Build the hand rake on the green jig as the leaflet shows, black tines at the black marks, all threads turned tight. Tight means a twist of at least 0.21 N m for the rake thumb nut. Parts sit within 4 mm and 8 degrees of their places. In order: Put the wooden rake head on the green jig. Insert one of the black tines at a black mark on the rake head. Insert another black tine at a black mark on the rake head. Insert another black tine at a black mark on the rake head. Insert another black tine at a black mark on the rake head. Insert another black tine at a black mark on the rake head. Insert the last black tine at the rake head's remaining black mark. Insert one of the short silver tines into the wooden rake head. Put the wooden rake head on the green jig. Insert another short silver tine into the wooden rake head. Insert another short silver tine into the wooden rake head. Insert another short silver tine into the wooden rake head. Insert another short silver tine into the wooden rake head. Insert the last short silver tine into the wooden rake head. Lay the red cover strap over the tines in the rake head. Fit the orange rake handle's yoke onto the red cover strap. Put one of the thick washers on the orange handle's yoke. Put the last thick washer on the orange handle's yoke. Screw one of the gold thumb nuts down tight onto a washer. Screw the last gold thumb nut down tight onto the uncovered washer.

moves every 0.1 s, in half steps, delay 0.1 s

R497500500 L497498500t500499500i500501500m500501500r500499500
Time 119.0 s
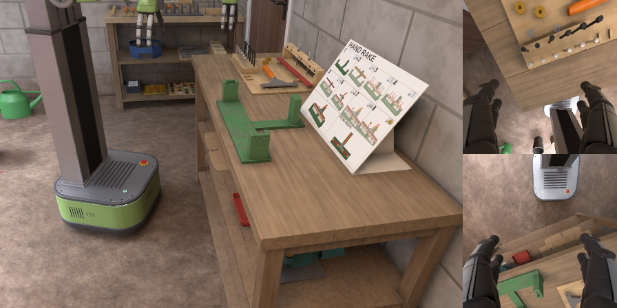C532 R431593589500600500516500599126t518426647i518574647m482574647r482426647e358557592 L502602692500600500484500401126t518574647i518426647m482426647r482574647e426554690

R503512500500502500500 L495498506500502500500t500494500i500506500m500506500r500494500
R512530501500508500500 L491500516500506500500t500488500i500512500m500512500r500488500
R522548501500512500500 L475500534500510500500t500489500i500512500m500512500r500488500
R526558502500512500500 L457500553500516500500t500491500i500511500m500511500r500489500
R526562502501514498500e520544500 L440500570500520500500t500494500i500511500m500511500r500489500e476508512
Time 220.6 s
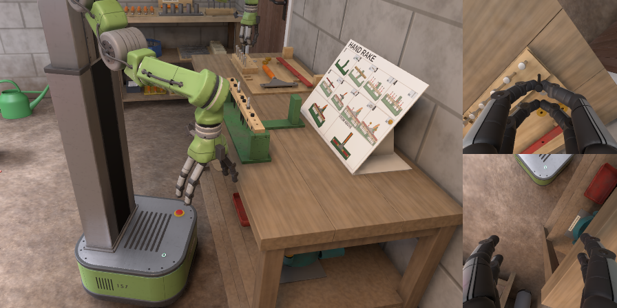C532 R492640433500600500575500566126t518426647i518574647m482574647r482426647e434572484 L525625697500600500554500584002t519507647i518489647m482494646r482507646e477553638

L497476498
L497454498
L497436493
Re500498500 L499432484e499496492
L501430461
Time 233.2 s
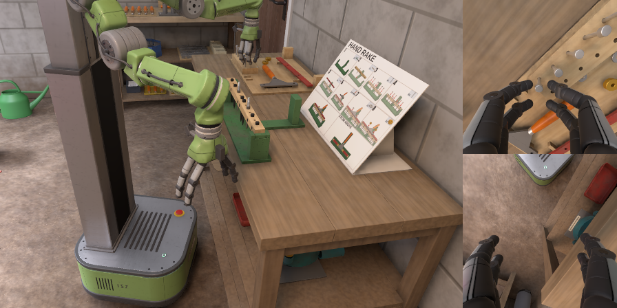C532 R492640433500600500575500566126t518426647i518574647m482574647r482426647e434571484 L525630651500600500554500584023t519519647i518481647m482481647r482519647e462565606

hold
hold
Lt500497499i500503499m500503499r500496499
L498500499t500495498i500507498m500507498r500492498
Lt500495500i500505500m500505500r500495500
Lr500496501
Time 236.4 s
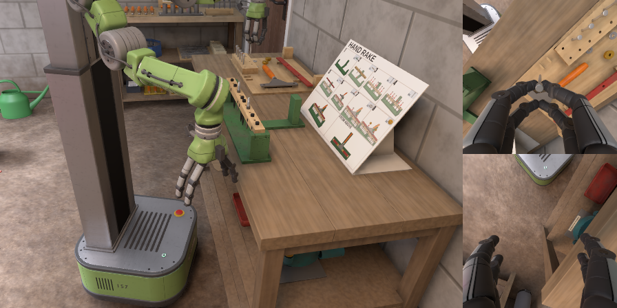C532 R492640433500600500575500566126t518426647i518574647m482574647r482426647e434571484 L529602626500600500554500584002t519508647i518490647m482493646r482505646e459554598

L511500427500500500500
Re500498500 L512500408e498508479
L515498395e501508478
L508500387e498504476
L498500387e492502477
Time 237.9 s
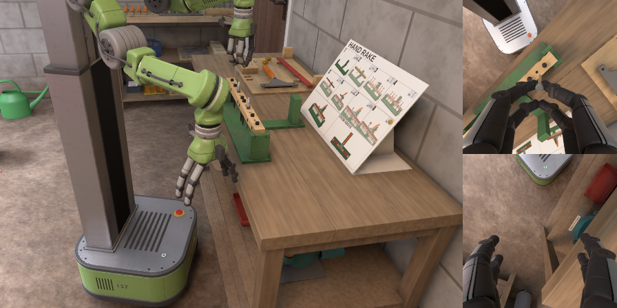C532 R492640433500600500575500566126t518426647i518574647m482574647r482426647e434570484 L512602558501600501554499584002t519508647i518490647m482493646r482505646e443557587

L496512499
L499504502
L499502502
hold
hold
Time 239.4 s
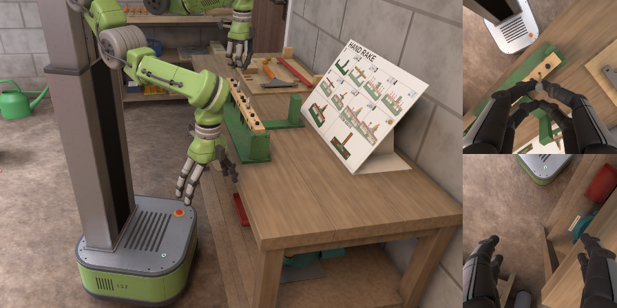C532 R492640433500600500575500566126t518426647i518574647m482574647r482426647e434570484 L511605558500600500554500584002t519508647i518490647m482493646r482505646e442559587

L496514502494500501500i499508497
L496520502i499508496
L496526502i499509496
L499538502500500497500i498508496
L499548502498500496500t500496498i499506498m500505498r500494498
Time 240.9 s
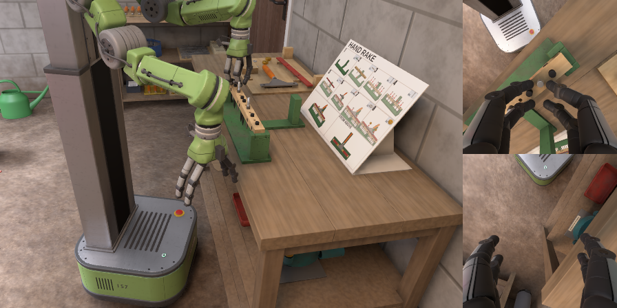C532 R492640433500600500575500566126t518426647i518574647m482574647r482426647e434570484 L511619558501600497554502584023t519519646i518480647m482484646r482515647e439565588

L499478502i500503500
L500458503i500502499m500501500r500499499
L506448512t500495499i500507498m500507498r500494498
L514452525t500499500i500501500m500499500r500501500
L532466545i500501500m500499500r500501500
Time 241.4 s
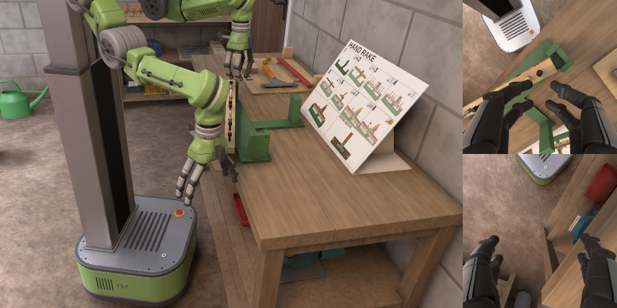C532 R492640433500600500575500566126t518426647i518574647m482574647r482426647e434570484 L512612559501600497554502584026t519523646i518481646m482483646r482516646e440563588

L547482564t500497499i500505499m500503499r500497499
L560494581t500501500i500499500m500499500r500501500
L563498590503500500500t500497499i500504499m500504499r500496499
L557500598t500497500i500504499m500504499r500496499
L547498603
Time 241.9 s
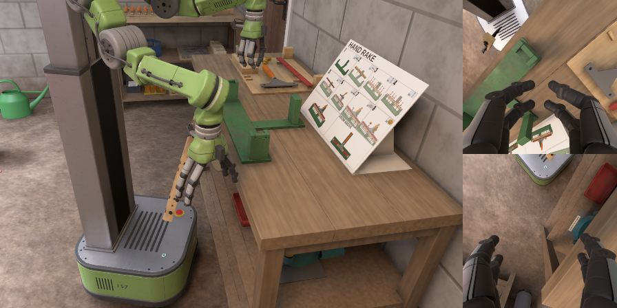C532 R492640433500600500575500566126t518426647i518574647m482574647r482426647e434570484 L524607576501600497554502584021t519521646i518484645m482485645r482515645e449561587

L530498608t500497500
L515498612503500500500t500501501i500494502m500493502r500507502
L498500615i500493502
L487500614
L479500614503500500500
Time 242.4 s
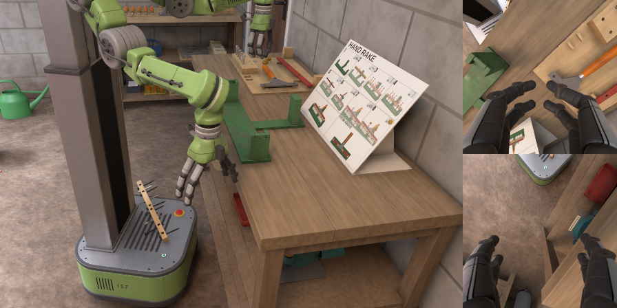C532 R492640433500600500575500566126t518426647i518574647m482574647r482426647e434570484 L531607604500600498554502584018t519518646i518484646m482484646r482516646e457561592

L479500614
L479500614
L481500612
L482498613504500501500
L482500613
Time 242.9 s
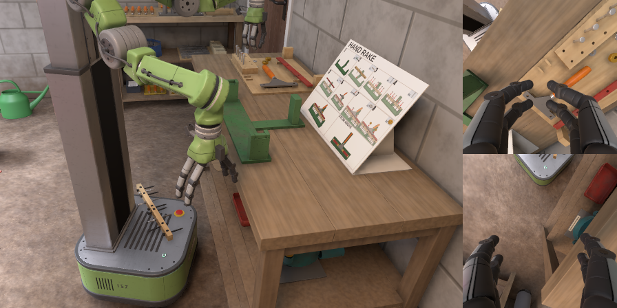C532 R492640433500600500575500566126t518426647i518574647m482574647r482426647e434570484 L527608633500600498554502584021t519519646i518481646m482481647r482519647e460562600

L485506603
L487514587
L489530563
L492546541
L496560519
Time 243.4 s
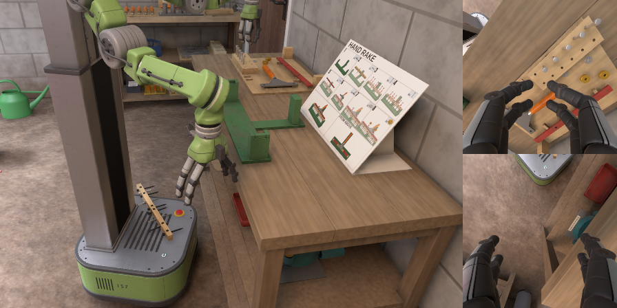C532 R492640433500600500575500566126t518426647i518574647m482574647r482426647e434570484 L523611657500600499554501584021t519519646i518481646m482481647r482519647e465562610

L498564506
L498560499
L497552498
L498538499
L498524499
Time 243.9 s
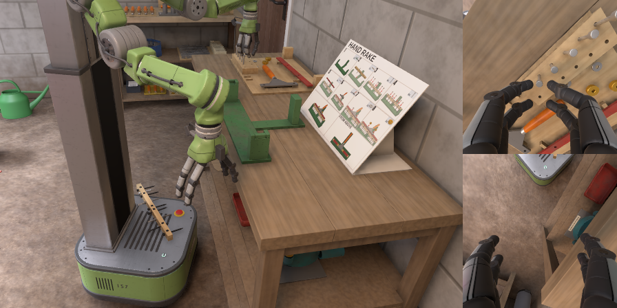C532 R492640433500600500575500566126t518426647i518574647m482574647r482426647e434570484 L523626660500600499554501584021t519519646i518481646m482481647r482519647e464568611

L500510497
L498504499
L498500499
hold
hold
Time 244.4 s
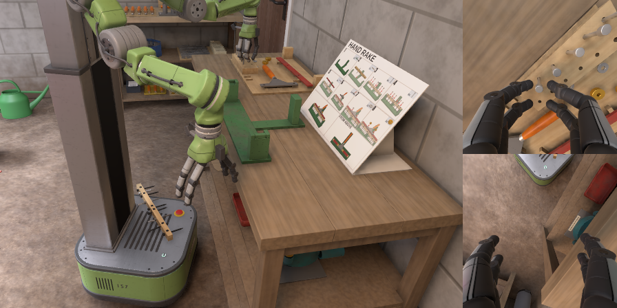C532 R492640433500600500575500566126t518426647i518574647m482574647r482426647e434570484 L523630660500600500554500584021t519519646i518481646m482481647r482519647e464569611

hold
hold
L498498499
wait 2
L498476499
L498456499500498500500
L498448499500490500500
L497454498500478500500
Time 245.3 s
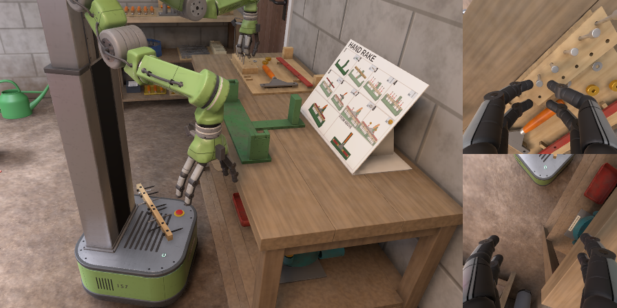C532 R492640433500600500575500566126t518426647i518574647m482574647r482426647e434570484 L523624660500600500553500585021t519519646i518481646m482481647r482519647e464568611

L498458499500470500500
L498462499500464500500
L498466499500460500500
L496468499499460502500
L494466501500462500500
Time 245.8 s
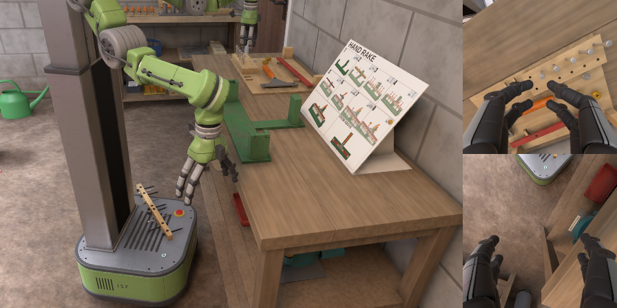C532 R492640433500600500575500566126t518426647i518574647m482574647r482426647e434570484 L523614660500600500525500597021t519519646i518481646m482481647r482519647e464563611

L490468500500462500500
L484470501500460500500
L480472503498460499500
L478476504498462499500
L475480504500462500500
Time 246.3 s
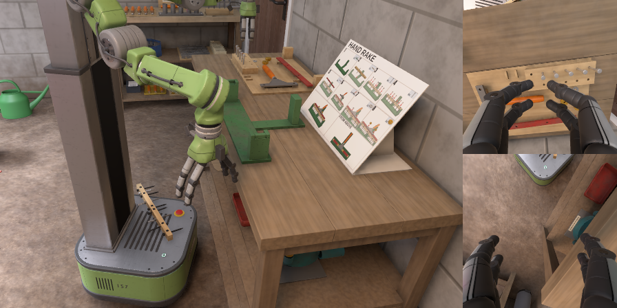C532 R492640433500600500575500566126t518426647i518574647m482574647r482426647e434570484 L520607660501600500490500600021t519519646i518481646m482481647r482519647e463559610

L470486503499460502500
L468490504499460502500
L465494504500462500500
L465496504500462500500
L465498504500462500500
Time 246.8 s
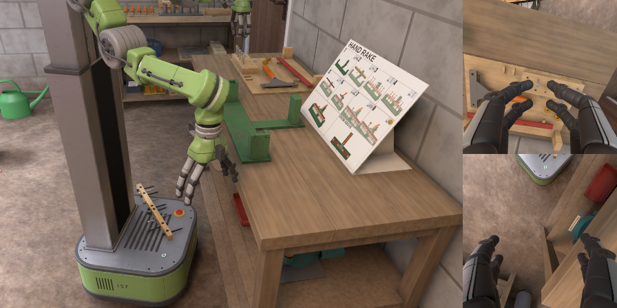C532 R492640433500600500575500566126t518426647i518574647m482574647r482426647e434570484 L512604661500600500457500590021t519519646i518481646m482481647r482519647e459556609

L465498504500460500500
L466500503500460500500
L468498504500460500500
L466498503500462500500
L464498501499462502500t500503500i500497500m500497500r500503500
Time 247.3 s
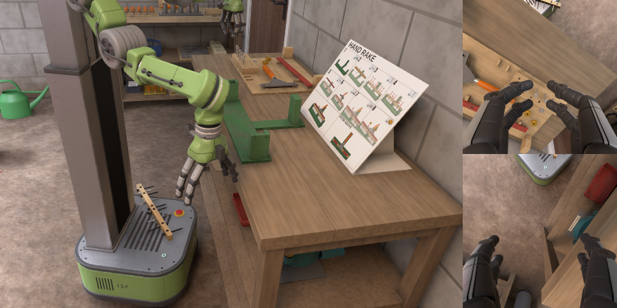C532 R492640433500600500575500566126t518426647i518574647m482574647r482426647e434570484 L504604663501600500428500569021t519519646i518481646m482481647r482519647e454555606

L464500501499462502500t500509500i500491500m500492500r500508500
L466500500500460500500t500509500i500491500m500491500r500509500
L466500500500460500500
L467498498500462500500m500497500
L467498498500462500500r500501500
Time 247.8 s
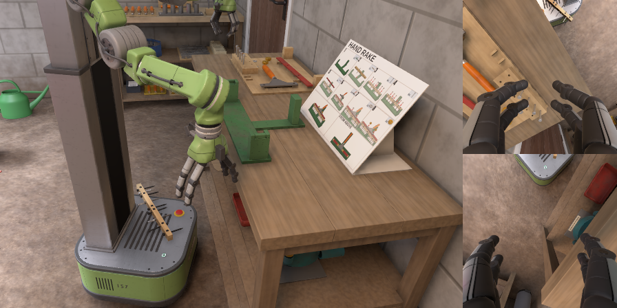C532 R492640433500600500575500566126t518426647i518574647m482574647r482426647e434570484 L496604663500600500408500540039t519528646i518473647m482472647r482527647e449554603

L465498497500462500500
L465498497500460500500
L465500497499460502500
L465500497500462500500
L465500497500462500500
